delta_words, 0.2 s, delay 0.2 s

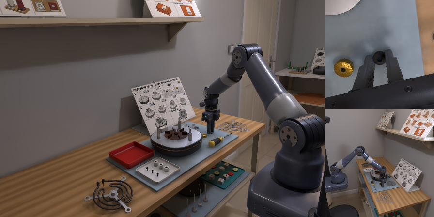R 244 547 1212, 0 100 1, 71 0 70, 21. Base. Camera 571, -2 31 95, 100 5 0

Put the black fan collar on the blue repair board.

R right 0 open 11 B500500500
